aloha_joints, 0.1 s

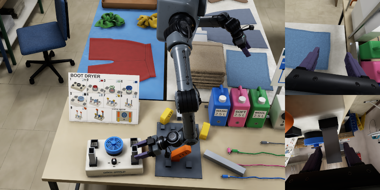R joints 51 63 -134 88 -75 -7 -77, -54 -571 997, -84 -33 -43, 37 -93 -1, 59. L joints -21 20 1 139 -37 -77 -123, 391 251 1156, 62 6 -79, 8 -100 0, 70. Torso joints 678. Base. Camera 286 -1536 2383, -22 69 -69, 95 31 0
[-0.371, 0.352, 0.015, 2.433, -0.646, -1.343, -2.149, 0.75, 0.891, 1.105, -2.345, 1.540, -1.314, -0.115, -1.352, 0.63, 0.678, 0.000, 0.000, 0.000]

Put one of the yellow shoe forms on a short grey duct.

[-0.371, 0.356, 0.012, 2.432, -0.644, -1.342, -2.146, 0.75, 0.907, 1.125, -2.345, 1.564, -1.328, -0.125, -1.350, 0.63, 0.678, 0.000, 0.000, 0.000]
